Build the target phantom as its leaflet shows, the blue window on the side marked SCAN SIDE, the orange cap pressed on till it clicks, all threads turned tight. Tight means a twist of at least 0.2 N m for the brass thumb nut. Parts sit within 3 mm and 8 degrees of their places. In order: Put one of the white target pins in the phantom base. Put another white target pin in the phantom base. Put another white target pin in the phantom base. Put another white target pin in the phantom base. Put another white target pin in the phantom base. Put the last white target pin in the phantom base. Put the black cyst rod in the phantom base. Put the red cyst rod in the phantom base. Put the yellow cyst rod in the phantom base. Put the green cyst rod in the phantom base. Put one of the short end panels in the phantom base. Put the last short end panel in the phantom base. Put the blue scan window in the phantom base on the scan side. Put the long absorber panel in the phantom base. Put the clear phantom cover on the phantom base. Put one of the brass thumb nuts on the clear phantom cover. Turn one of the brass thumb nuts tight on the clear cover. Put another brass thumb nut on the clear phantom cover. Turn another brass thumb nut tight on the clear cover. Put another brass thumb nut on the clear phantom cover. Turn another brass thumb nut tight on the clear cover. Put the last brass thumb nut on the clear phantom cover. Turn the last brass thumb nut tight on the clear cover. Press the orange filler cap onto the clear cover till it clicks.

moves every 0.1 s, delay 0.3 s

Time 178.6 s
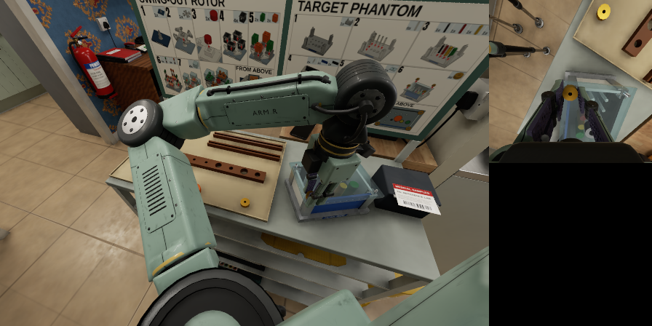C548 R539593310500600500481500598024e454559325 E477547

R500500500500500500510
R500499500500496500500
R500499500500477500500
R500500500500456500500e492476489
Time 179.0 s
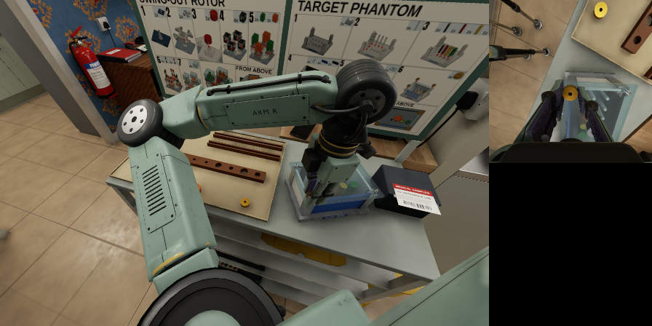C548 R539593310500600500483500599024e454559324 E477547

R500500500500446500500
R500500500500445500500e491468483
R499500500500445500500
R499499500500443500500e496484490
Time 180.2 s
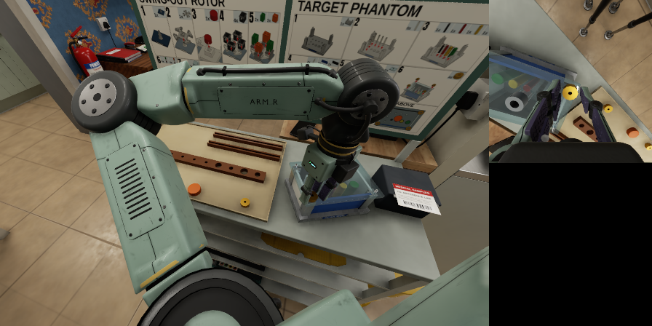C548 R539593310500600500423500436034e449543317 E477547

R500500500500444500500e500498499
R501500500500445500500e500496498
R501500500500444500500e501500501
R500500500500443500500e501504503
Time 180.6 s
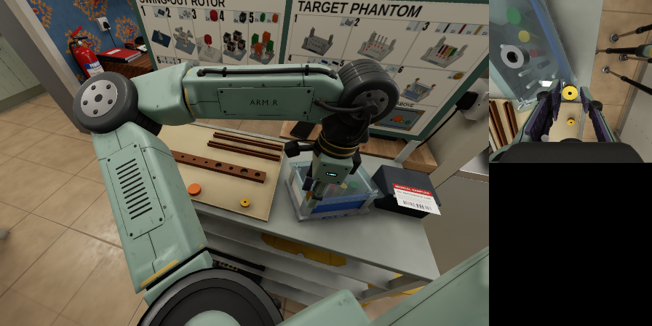C548 R539593310500600500495500400034e449543316 E477547

R500500500500443500500e500502501
R500500500500444500500e500500500
R500500501500443500500e501503502
R500500501500444500500e500498499
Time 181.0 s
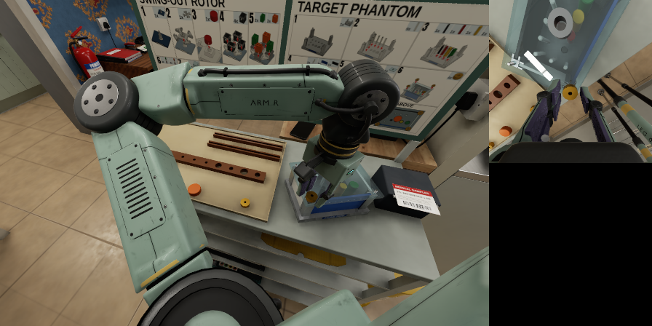C548 R539593310500600500570500429034e449544317 E477547

R500500500500445500500e499496497
R500500500500444500500e500500500
R500500500500443500500e500505503
R500500501500447500481e500500500
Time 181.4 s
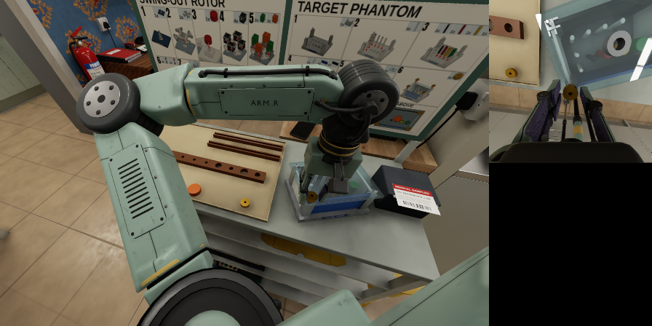C548 R539593310500600500600500493034e450543317 E477547

R500500500500466500500
R500501500500491500500
R500501500500521500500
R500501500500544500500
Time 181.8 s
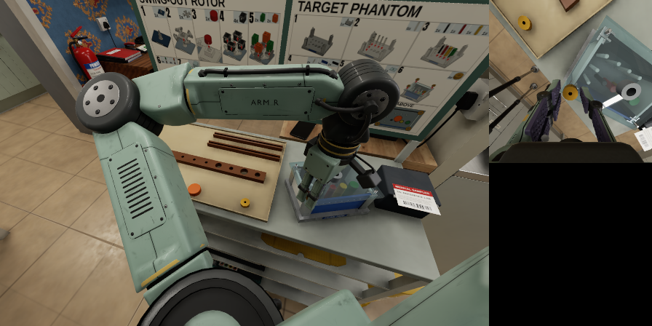C548 R539593310500600500569500572031e449543316 E477547

R500501499500556500500
R500501499500558500500e504517509
R500501499500557500500e501502501
R500501499500557500500e500503501
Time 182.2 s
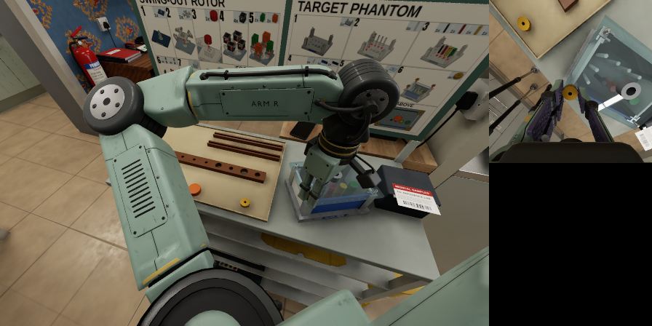C548 R539593310500600500591500542025e451551321 E477547

R499501500500556500500e499502500
R499501500499557500500e500499499
R499501500500557500500e501503501
R499501500500556500500e500501500
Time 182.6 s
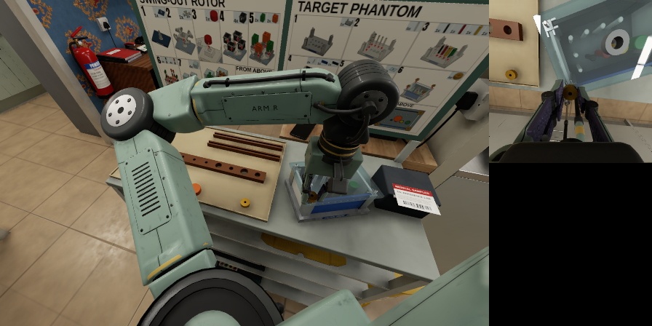C548 R539593310500600500592500461024e452552322 E477547

R499501500500556500500e499497498
R499501500500556500500e500501500
R499501500500555500500e500501500
R499501500500556500500e500499499
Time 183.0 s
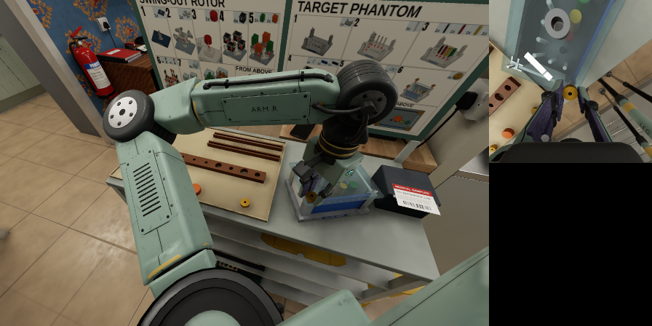C548 R539593310500600500532500405024e451552321 E477547

R499501500500556500500e499499499
R499501500500556500500e500499499
R499501501500556500500e501501500
R499501501500556500500e500501500
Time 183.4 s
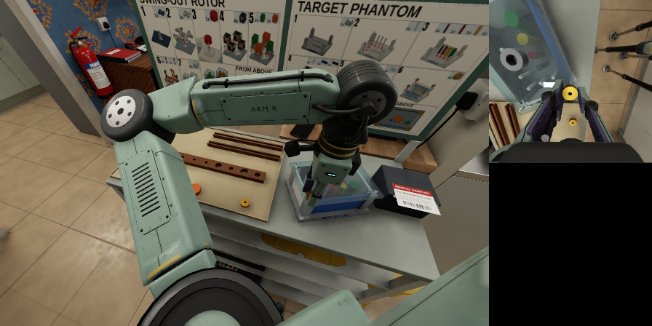C548 R539593310500600500461500408024e451552321 E477547

R500501501500556500500e500500500
R500501501500557500500e500500500
R500501501500557500500e500501500
R500501501500557500500e500500500
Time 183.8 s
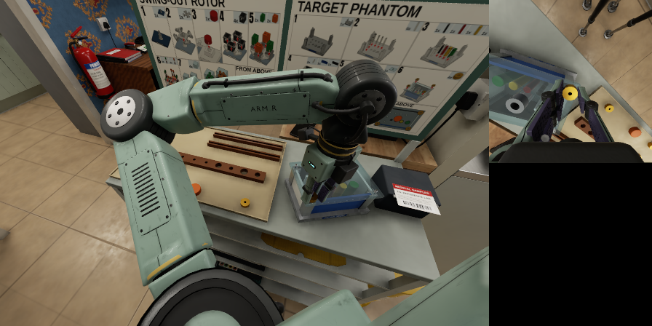C548 R539593310500600500406500466024e451553321 E477547

R500501501500556500500e500500500
R500501500500557500500e502505503
R500501500500556500500e502506503
R500501500500552500500e502506503
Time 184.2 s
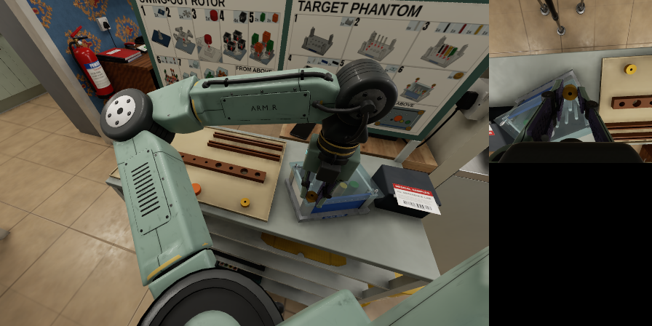C548 R539593310500600500411500546024e451552321 E477547

R500501500500533500500
hold
R500501500500502500500
hold
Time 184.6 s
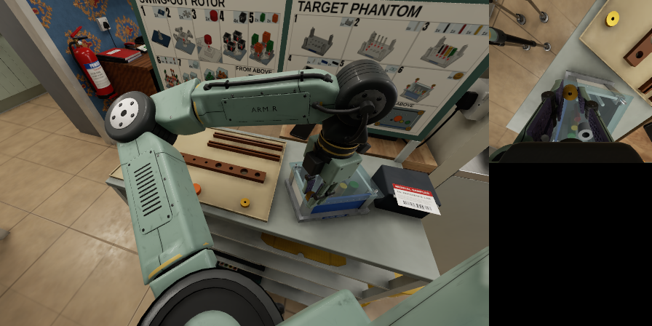C548 R539593310500600500473500596024e452554322 E477547

hold
R500501500500499500510
R500500500500496500500
R500500500500477500500e496486493
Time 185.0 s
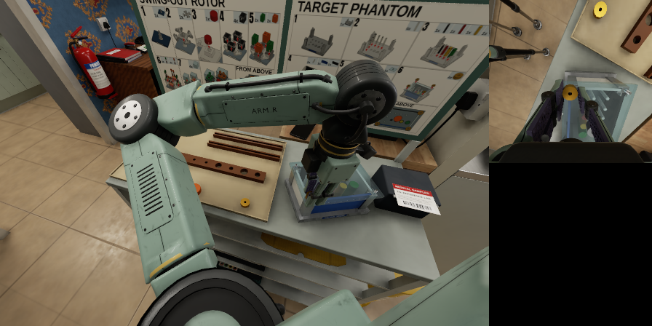C548 R539593310500600500484500599024e452555323 E477547

R500499500500457500500
R500499500500448500500e492470484
R500500500500446500500
R500500499500445500500e496485491
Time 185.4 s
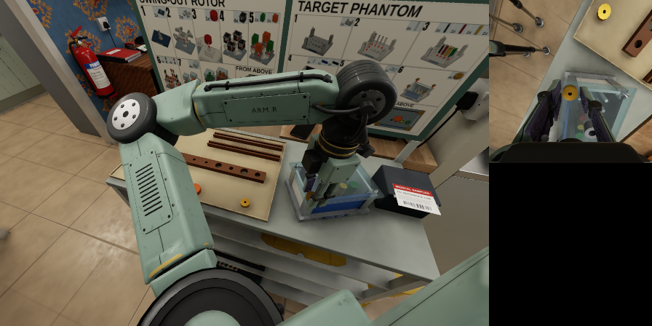C548 R539593310500600500463500593034e451550320 E477547

R500500499500445500500e499501500
R500500500500446500500e499501500
R500500500501446500500e499498499
R500500500501445500500e500502501
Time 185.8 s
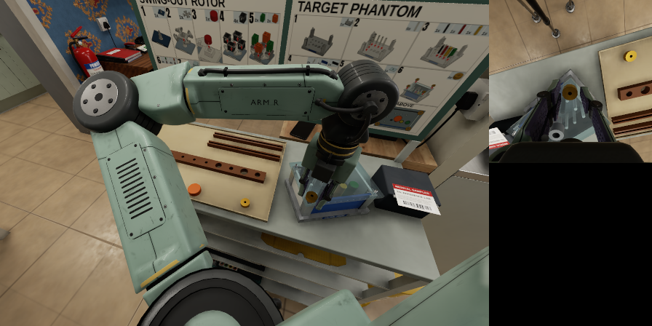C548 R539593310500600500407500537034e449544317 E477547

R500500500500446500500e500506503
R500501500500447500500e500498499
R500500499500447500500e500498499
R500500499500445500500e500503502
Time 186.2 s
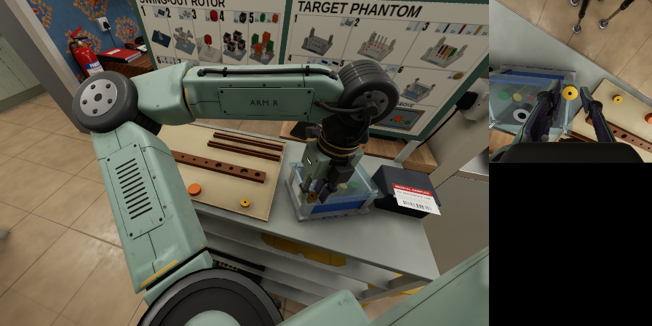C548 R539593310500600500405500468034e449544317 E477547

R501500500500445500500e500499500
R501500500500445500500e500497499
R500500500500445500500e500501501
R500500500500446500500e500503502
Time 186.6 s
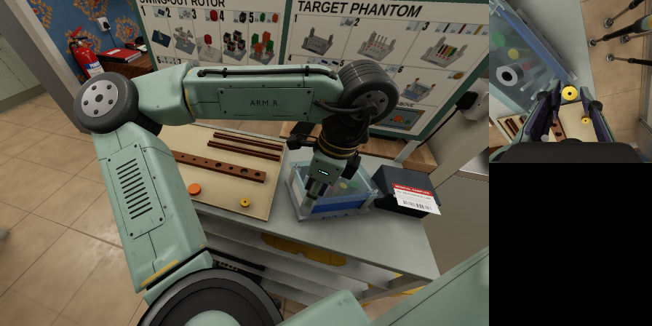C548 R539593310500600500465500406034e449544317 E477547

R500501500500446500500e500502501
R500500500500445500500e500500500
R500500500500445500500e500499499
R500500501500446500500e500499499
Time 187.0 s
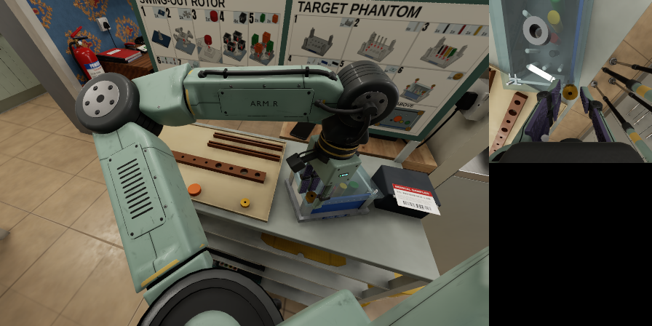C548 R539594310500600500533500406034e449544317 E477547

R500500501500445500500e500500500
R500500500500446500500e500499500
R500500500500447500500e500500500
R500500500500446500500e500500500
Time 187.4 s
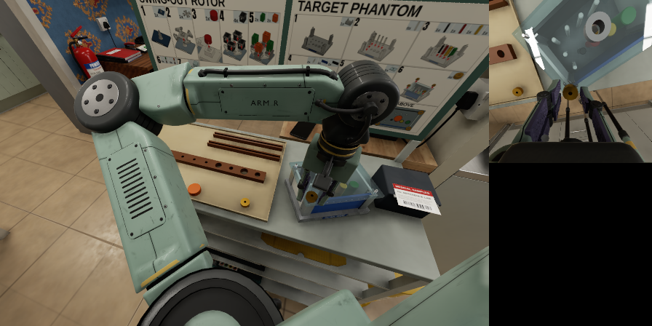C548 R539593310500600500591500459034e449543317 E477547

R500500500500448500500e499497498
R500500500500468500500
R500500500500489500500
hold
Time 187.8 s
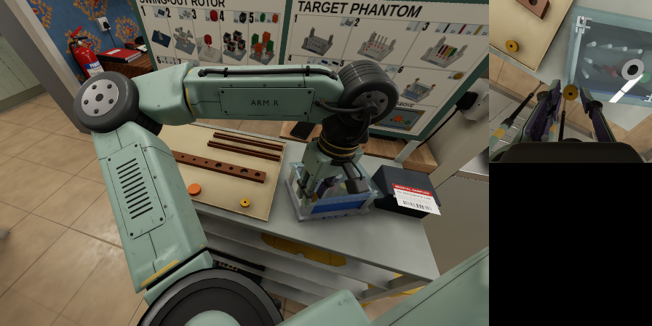C548 R539594310500600500589500545034e449543316 E477547

R500500501500500500475
hold
R500500500
hold
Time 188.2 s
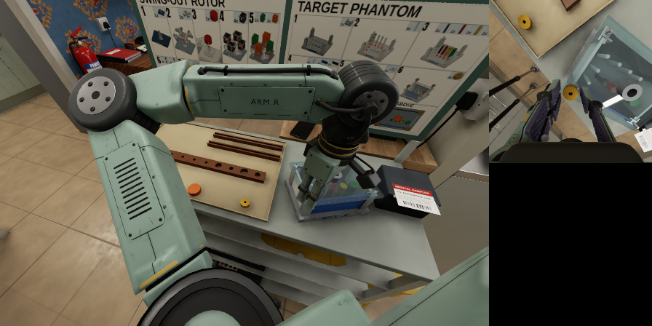C548 R539594310500600500579501561034e449542316 E477547

hold
hold
R500500500500504500500
R500500500500522500500
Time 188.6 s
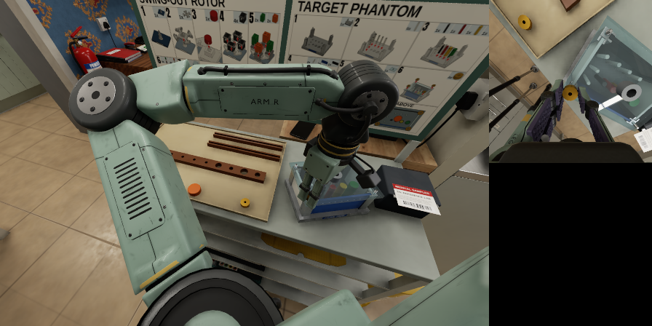C548 R539594310500600500579500561025e449542316 E477547

R500500499500542500500
R500500499500553500500
R500500499500554500500e504519510
R500500500500555500500e502508504
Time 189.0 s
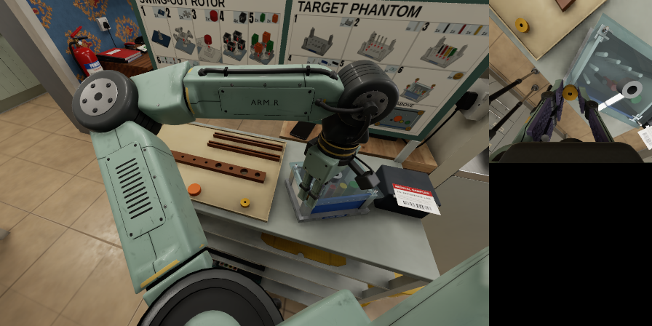C548 R539594310500600500586500551024e450544317 E477547

R500500500500554500500e499500500
R499500500500554500500e499499499
R499500500500554500500e500504501
R499500500500555500500e500502500
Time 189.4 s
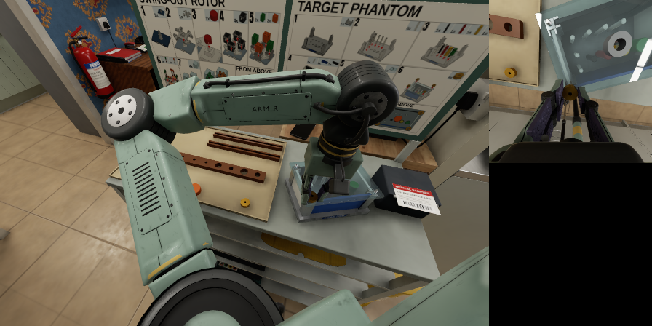C548 R539594310500600500594500465024e452552322 E477547

R499500500500555500500e499497498
R499500500500554500500e499499499
R499500500500555500500e500499499
R499500500500555500500e499497498
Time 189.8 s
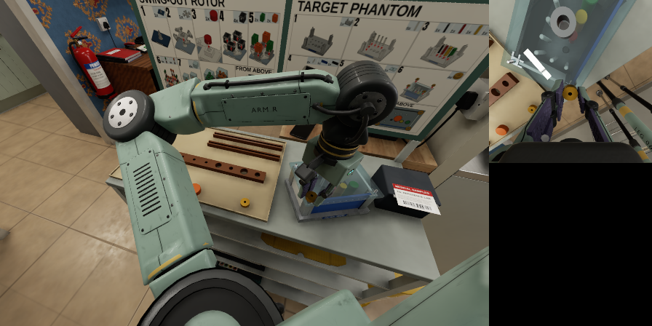C548 R539594310500600500540500408024e451552321 E477547

R499500500500554500500e500501500
R499500500500554501500e500499500
R499500500500553501500e500501501
R500500500500554500500e500502501
